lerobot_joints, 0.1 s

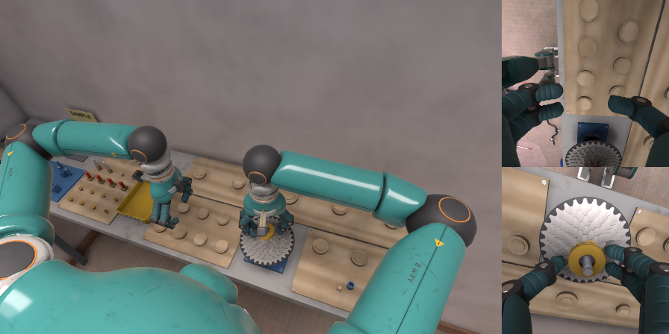R joints 85 43 -62 121 90 -96 -14, 339 -51 120, 0 3 -100, -31 95 3, 46, tips 0 -32 146, 12 31 146, -12 31 147. L joints 80 66 -57 135 -83 96 86, 309 172 140, -1 2 -100, 100 -1 -1, 45, tips 0 32 130, 12 -30 131, -12 -31 131. Torso joints 482. Base. Camera 13 -206 749, 59 31 -74, 36 -93 -10
{"right_j1.pos": 85.0, "right_j2.pos": 43.4, "right_j3.pos": -62.5, "right_j4.pos": 120.6, "right_j5.pos": 89.6, "right_j6.pos": -95.6, "right_j7.pos": -14.1, "right_grip.pos": 37, "right_thumb_x.pos": 0.0, "right_thumb_y.pos": -32.3, "right_thumb_z.pos": 145.8, "right_index_x.pos": 11.5, "right_index_y.pos": 31.3, "right_index_z.pos": 146.4, "right_middle_x.pos": -11.5, "right_middle_y.pos": 31.1, "right_middle_z.pos": 146.8, "left_j1.pos": 80.1, "left_j2.pos": 65.9, "left_j3.pos": -57.0, "left_j4.pos": 134.5, "left_j5.pos": -82.9, "left_j6.pos": 96.1, "left_j7.pos": 85.8, "left_grip.pos": 36, "left_thumb_x.pos": 0.0, "left_thumb_y.pos": 32.0, "left_thumb_z.pos": 129.5, "left_index_x.pos": 11.5, "left_index_y.pos": -30.2, "left_index_z.pos": 130.6, "left_middle_x.pos": -11.5, "left_middle_y.pos": -30.5, "left_middle_z.pos": 130.9, "t1.pos": 482.0, "forward.pos": 0.0, "left.pos": 0.0, "turn_left.pos": 0.0}

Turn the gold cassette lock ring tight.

{"right_j1.pos": 85.1, "right_j2.pos": 43.3, "right_j3.pos": -62.4, "right_j4.pos": 120.4, "right_j5.pos": 89.9, "right_j6.pos": -95.6, "right_j7.pos": -15.4, "right_grip.pos": 37, "right_thumb_x.pos": 0.0, "right_thumb_y.pos": -32.0, "right_thumb_z.pos": 145.8, "right_index_x.pos": 11.5, "right_index_y.pos": 30.8, "right_index_z.pos": 146.4, "right_middle_x.pos": -11.5, "right_middle_y.pos": 30.7, "right_middle_z.pos": 146.7, "left_j1.pos": 80.2, "left_j2.pos": 65.9, "left_j3.pos": -57.0, "left_j4.pos": 134.5, "left_j5.pos": -82.9, "left_j6.pos": 96.1, "left_j7.pos": 85.8, "left_grip.pos": 36, "left_thumb_x.pos": 0.0, "left_thumb_y.pos": 32.7, "left_thumb_z.pos": 129.6, "left_index_x.pos": 11.5, "left_index_y.pos": -30.9, "left_index_z.pos": 130.6, "left_middle_x.pos": -11.5, "left_middle_y.pos": -30.6, "left_middle_z.pos": 130.8, "t1.pos": 482.0, "forward.pos": 0.1, "left.pos": -0.2, "turn_left.pos": 0.0}
